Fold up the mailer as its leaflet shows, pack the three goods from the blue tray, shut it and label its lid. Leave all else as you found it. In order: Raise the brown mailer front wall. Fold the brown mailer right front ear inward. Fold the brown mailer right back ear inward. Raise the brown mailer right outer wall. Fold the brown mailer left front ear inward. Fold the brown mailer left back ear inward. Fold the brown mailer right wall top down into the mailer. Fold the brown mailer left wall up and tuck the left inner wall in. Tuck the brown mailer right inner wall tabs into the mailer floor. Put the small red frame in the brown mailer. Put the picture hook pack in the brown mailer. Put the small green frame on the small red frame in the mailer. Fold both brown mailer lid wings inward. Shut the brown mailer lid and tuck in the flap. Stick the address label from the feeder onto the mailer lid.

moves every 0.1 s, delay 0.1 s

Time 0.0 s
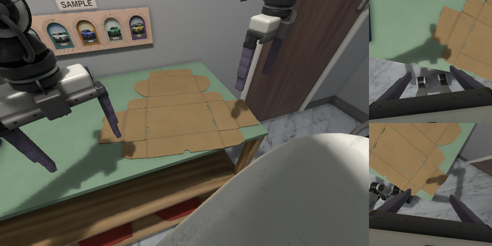C545 R553568364500600500577500564128e605505310 L446577306500600500577500564128e405524245 E460545

hold
R500498500 L500498500
R500492500e500492500 L500492500e500492500
R500484500e500484500 L500484500e500484500
R500478500e500479500 L500478500e500479500
R500474500e499477500 L500474500e501477500
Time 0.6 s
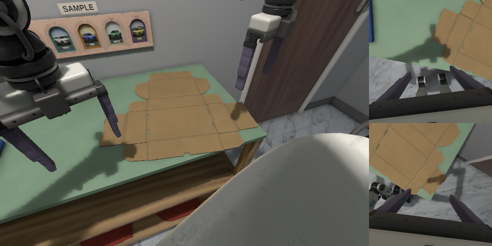C545 R553567364500600500577500564128e605506310 L446576306500600500577500564128e405525245 E460545

R500476500e499478500 L500476500e500477500
R500478500e500479500 L500478500e500479500
R500481500e500479500 L500481500e500480500
R500480500e500479500 L500480500e500480500
R500480500e500480500 L500480500e500480500
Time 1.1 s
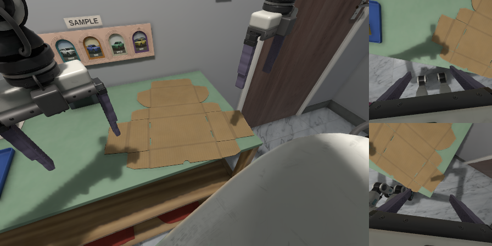C545 R553566364500600500577500564128e605505310 L446575306500600500577500564128e405523245 E460545

R500480500e500480500 L500480500e500480500
R500481500e500480500 L500481500e500480500
R500484500e501482500 L500484500e499482500
R500491500e501487501 L500491500e499487500
hold
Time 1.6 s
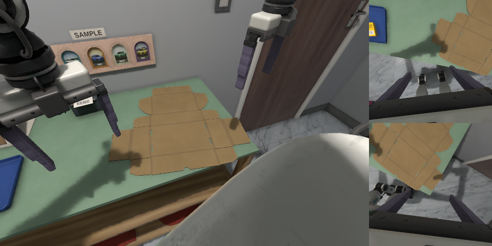C545 R553567364500600500577500564128e605506310 L446576306500600500577500564128e405524245 E460545

hold
hold
hold
hold
B501500497
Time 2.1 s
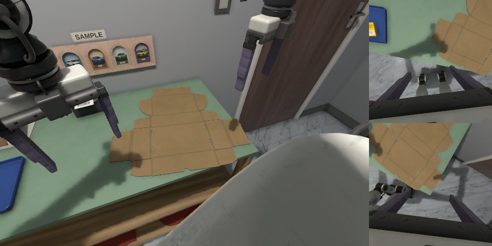C545 R553568364500600500577500564128e605505311 L446577306500600500577500564128e405524245 E460545

B504500488
B508500474
R501500500 B512500460
R502500500 L501500501 B515499449
B518499440
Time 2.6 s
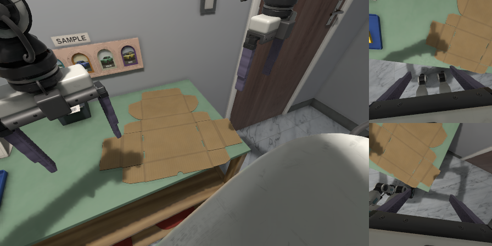C545 R553568364500600500577500564128e604505312 L446577306500600500577500564128e405524242 E460545

B520499433
B522499428
R501500500 B523498425
B522498426
B521498430
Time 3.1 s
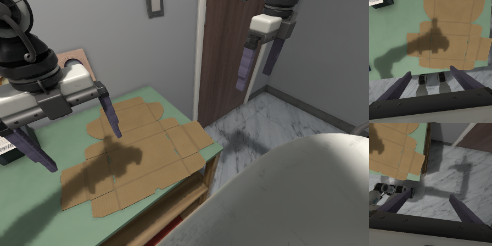C545 R553568364500600500577500564128e604506312 L446577306500600500577500564128e405524241 E460545

B519499436
B517499443
B514499453
R499500500 B510500466
B506500480
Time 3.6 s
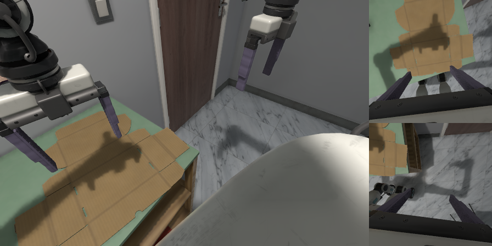C545 R553568364499600500577500564128e605506311 L446577306500600500577500564128e405524243 E460545

R499499499 L499500499 B502500492
R499499500 L499500499
hold
hold
hold
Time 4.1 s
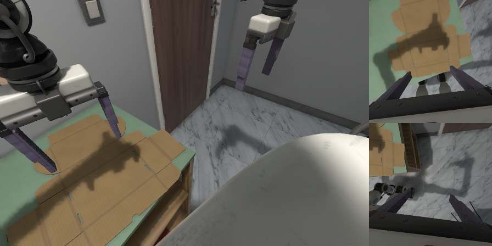C545 R553568364500600500577500564128e605505311 L446577306500600500577500564128e405524245 E460545

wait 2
R499501500
R497502501501500501500
R495504502502499501500
R492506502502499501500e499498500
R489508502503499502500e498495499
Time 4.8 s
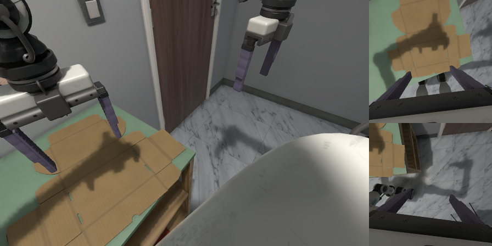C545 R551569365499600502576500565128e605506311 L446577306500600500577500564128e405524245 E460545

R486509503504498503500e499496499
R484510504505497504500e499498500
R482512504506496504500e499498500
R480513505507495505500e499499499
R478514506508494506500e499499499
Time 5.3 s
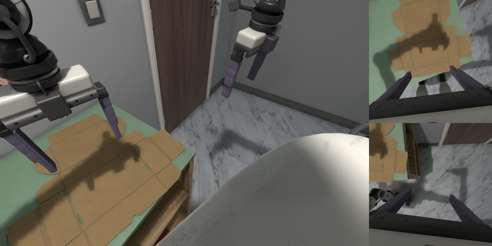C545 R543575367493599510573498569128e604504311 L446577306500600500577500564128e405524245 E460545

R477513509509492506500e500500500
R476511513512489506500e501501500
R475508518515485507500e503503499
R475503523519480507500e505505498
R474497527524475505500e507507497
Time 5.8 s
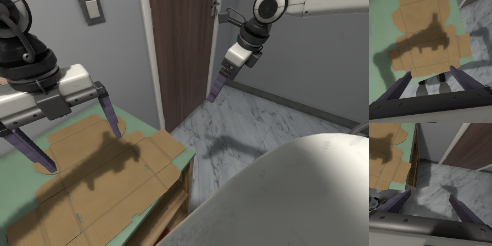C545 R530581374477593529557489581128e604504311 L446577306500600500577500564128e405524245 E460545

R471490528528471503500e508509497
R468484526532468502500e507511498
R464479520535466501500
R460474510538464500500
R456470498540462499500e508514498
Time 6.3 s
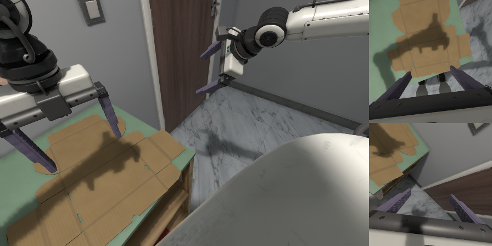C545 R512573386448567554508441580128e608509310 L446577306500600500577500564128e405524245 E460545

R453466486543461499500e507518500
R453464475546461500500e505520502
R455465464547462500500
R458467453548463501500
R462471444549465502500e501525507
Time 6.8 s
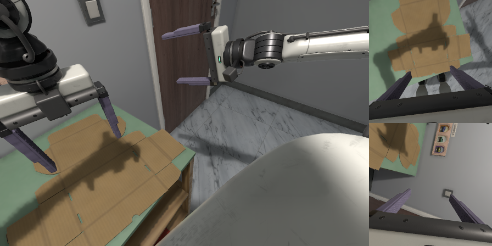C545 R488555374412525540473404499128e611519310 L446577306500600500577500564128e405524245 E460545

R468478435549465503500e496523510
R475487427550465505500e496522510
R483497420550464506500e494523512
R491507417549464508500
R500517416548463509500
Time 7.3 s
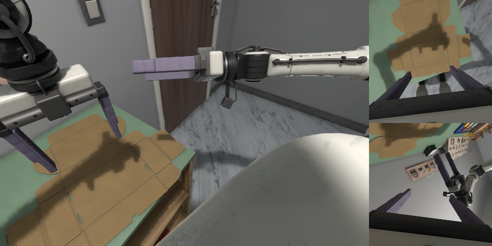C545 R474547335401502486511449415128e609532315 L446577306500600500577500564128e405524245 E460545

R510527418546463509500
R520536425545462510500
R528544434543461511500e485515515
R534550447540460510500e481510517
R538552460538460509500e481508516
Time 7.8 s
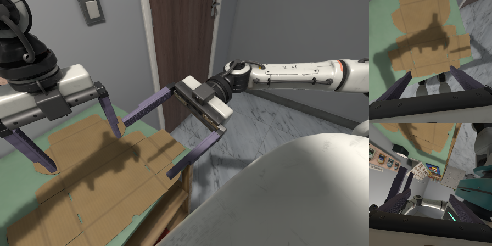C545 R483566294431521431572529437128e603541322 L446577306500600500577500564128e405524245 E460545

R538553475535462507500e481508515
R534550489531464504500e477507517
R526545503528468501500e471505519
R514539515527474499500e468502519
R502532525527480497500e466499519
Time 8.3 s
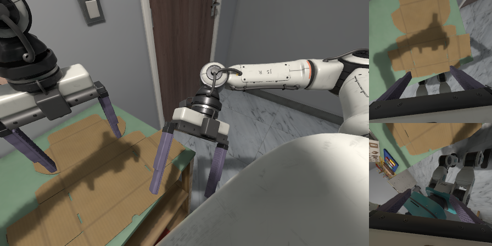C545 R500592287478562425583552518128e591544331 L446577306500600500577500564128e405524245 E460545

R492524531527485496500e465498518
R485517534525490496500e464494516
R482511535524493497500e466491513
R482505534523494498500e468489510
R482501532521495499500e472487508
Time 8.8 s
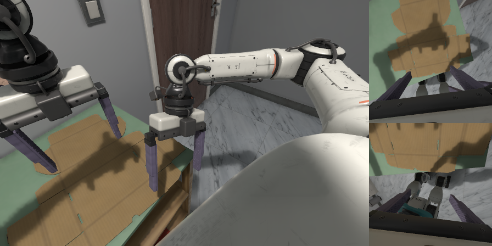C545 R494603304498591459577528557128e572543340 L446577306500600500577500564128e405524245 E460545

R482498530519496499500e475486507
R483496528518497500500
R485494524516498500500
R488494519513499500500
R490495515510499500500
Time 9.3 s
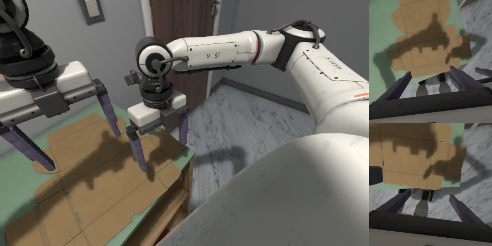C545 R486600318500599488574508567128e559535343 L446575306500600500577500564128e405523245 E460545

R492496511507499501500
R495497507504499501500
R498498503
hold
hold
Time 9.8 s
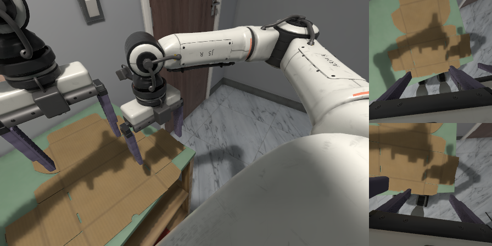C545 R482598323500600500573500569128e555533343 L446576306500600500577500564128e405523245 E460545

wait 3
L501501499500499499500
L502502499499497497500
L504503498499494496500
L506504497499492494500
L508505496498490492500e494504495
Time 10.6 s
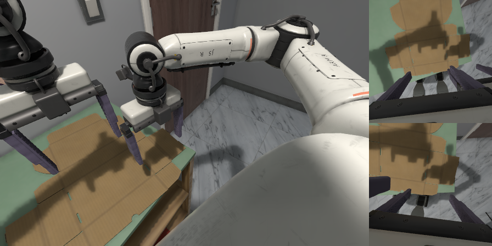C545 R482598323500600500573500569128e555533343 L447577305505600499572497569128e404524244 E460545

L510506495497488490500e494503495
L511506494496486489500
L513506493494484488500
L514504493493481486500e491511492
L515503494492479484500e489510489
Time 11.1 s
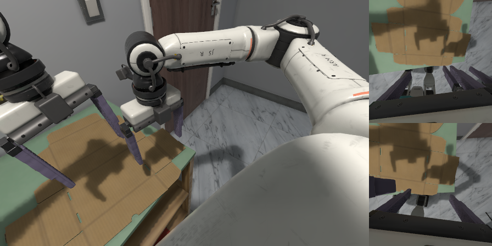C545 R482597323500600500573500569128e555533343 L453579302525597495551491586128e401528241 E460545

L516502494490477483500e490512490
L517500494487475482500e490513489
L517497495485473481500
L516493496482471480500
L515490496479470479500e489515485
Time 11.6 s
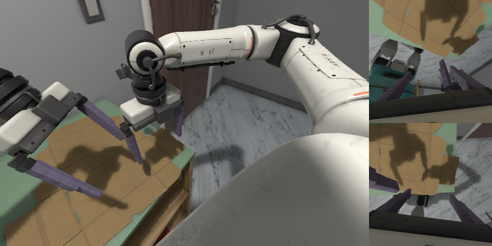C545 R482597323500600500573500569128e555533343 L462579299558581495504504600128e395534235 E460545

L514487497476470478500e489514483
L512484498472471476500e489515480
L511481498468472475500e490515480
L510477497464473474500e490513479
L509473497460475473500e491510480
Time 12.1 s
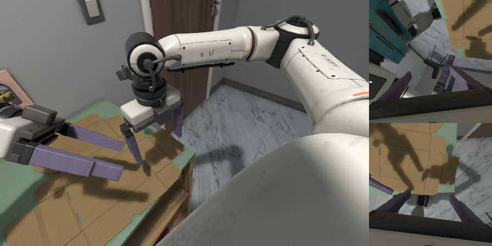C545 R482598323500600500573500569128e555533343 L469571298588547502466560573128e389543226 E460545

L506470498456478471500e492509480
L501469500453481470500e493508481
L496470503450483468500e493507480
L489472508448485467500e493505478
L482475515447486465500e494505479
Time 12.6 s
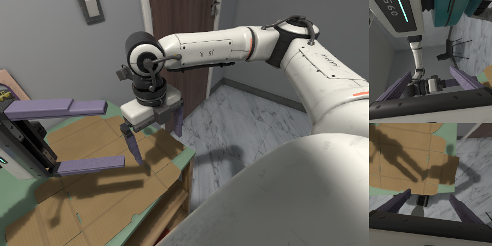C545 R482598323500600500573500569128e555533343 L470555298598501518502599486128e385547215 E460545

L475479524448486463500e495505480
L469485537449484463500e496503483
L466493549453482467500e497498489
L467501552461480475500
L471507549468480484500
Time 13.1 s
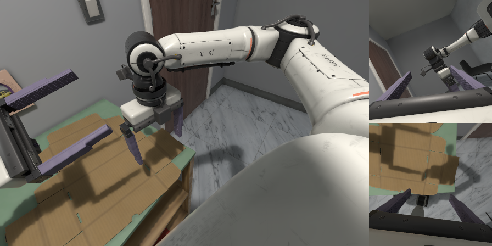C545 R482598323500600500573500569128e555533343 L454547317577477560564530430128e382548206 E460545

L474512542471480488500
L475517535472481490500
L476523527472482491500
L478528519472483491500
L482532510472484491500
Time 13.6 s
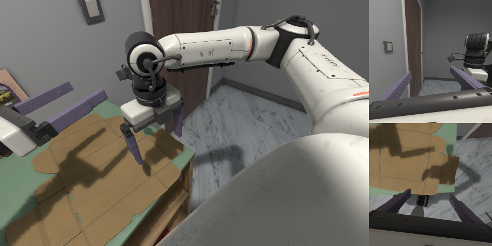C545 R482598323500600500573500569128e555533343 L440557336547505588587479455128e382544207 E460545

L484536501471485491500e500492503
L486537493471485492500
L489538485472486493500
L491536479473487494500
L493535473473488496500e500490503
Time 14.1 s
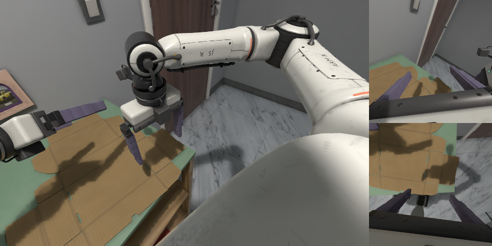C545 R482598323500600500573500569128e555533343 L433577333526546585588452499128e382541208 E460545

L496532467473489497500e501494504
L497529463474490497500
L498526460475491498500
L498522459476492500500e500494503
L498517458478493501500e500496504
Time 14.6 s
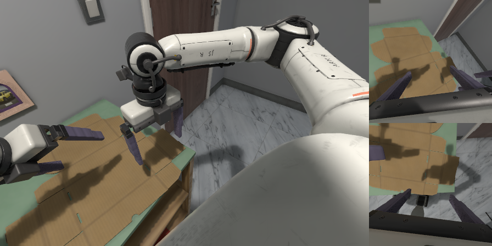C545 R482598323500600500573500569128e555533343 L431593314515580558581456539128e382537210 E460545

Re500500500 L498514458479494501500e501495502
L498510459481494502500e501495503
L498508461482495502500
L497504463484496503500
L497502466485496503500
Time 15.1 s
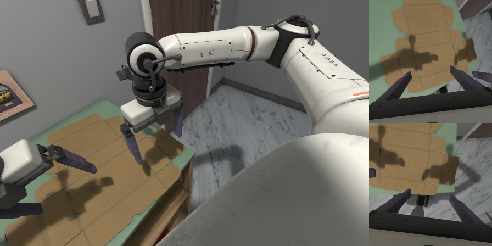C545 R482598323500600500573500569128e555533343 L430599291508596527576476560128e383534211 E460545

L497500470486497503500e500497502
L497499473488498503500e501499503
L497499477490498502500e501498502
L498499481492498502500e501498502
L498498485494499502500e501499502
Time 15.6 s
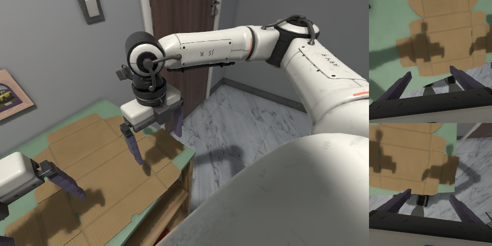C545 R482597323500600500573500569128e555533343 L428598276502600506574494567128e383532211 E460545

L498498489495499502500
L499499493
L500500497
hold
hold
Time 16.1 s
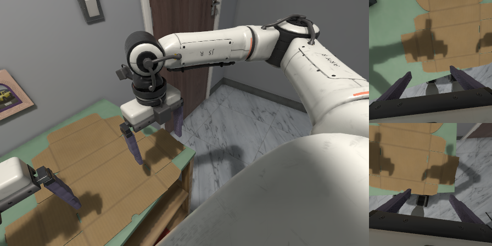C545 R482597323500600500573500569128e555533343 L428597272500600500573500569128e383531211 E460545

hold
E510501
E535504
E568509
E598512
E612514
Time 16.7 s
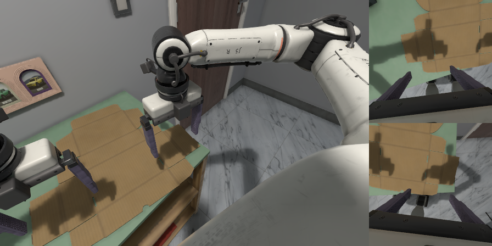C546 R499597325500600500583500555128e574532332 L436597284500600500584500555128e382531232 E470547

E608513
E585511
hold
hold
hold
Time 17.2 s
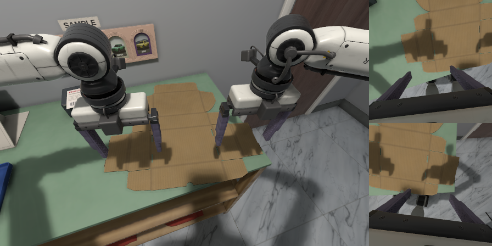C550 R541596317500600500599500512128e611531289 L467596308500600500599500511128e395530286 E497550

hold
hold
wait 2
R486512490500501499460 L515510513500500494460
R472525479499501499460 L531519526501500487460
R466530475498500500460 L537523531501500484460
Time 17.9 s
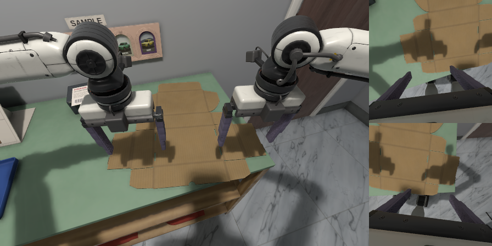C550 R540598315500600500600500509128e611532289 L470597311504600501599496510128e396531289 E498550

R467529474498500500500 L538521532502500483460
R467529474498500500460 L538521532502500483460
R467529475498500501460 L537521532502500483460
R467529475499500501460 L538521532503500483460e512524503
R469527476499500500460 L538520531503500483460e514523503
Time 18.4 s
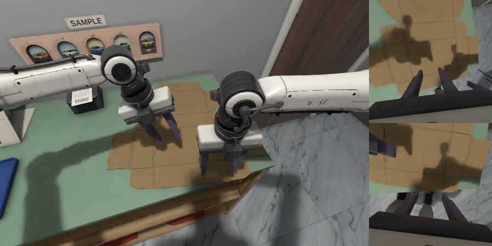C550 R522614301501600496600499509066e596541298 L490609328533594502594467509042e402545291 E498550

R481516485499500500460 L536519530502500484479
R493505496499500501474 L532517528502499485500
L522511519502499490500
L510505508
L503501503501500498500
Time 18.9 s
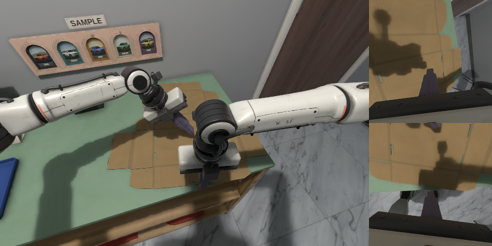C550 R514621294501600495600500509000e587546301 L507619342556583504583444508000e410557293 E498550

L501500501501500499500
hold
hold
L499511500
R500502500 L498523500500499500500
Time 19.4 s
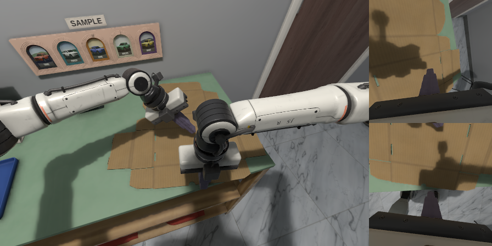C550 R514621294501600495600500509000e588546301 L508619343557582505582443508000e411557293 E498550

R500514500 L499526499
R500525500500499500500 L500522500
R500523500 L500520500
R500515500 L499517500
R500509502 L499518500
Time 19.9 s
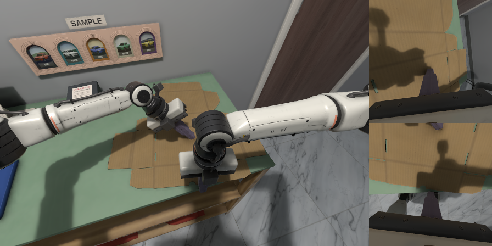C550 R514629294501600495600500510000e587550301 L508629343558581506581442508000e412563292 E498550

R499504505 L499518499
R499503510 L499517495
R498503516 L500517491
R499502517 L500517488
R499501514 L500517486
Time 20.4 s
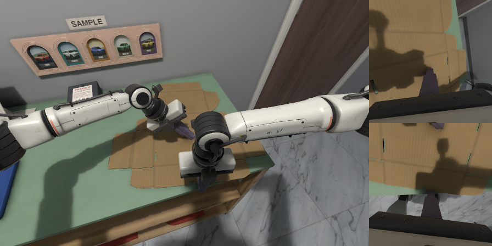C550 R513631296501600494599500510000e587551301 L508629343558581508580441507000e411564291 E498550

R499499514
R499496514
R499490515501501500500
R499485516499501500500
R499483518497501500500
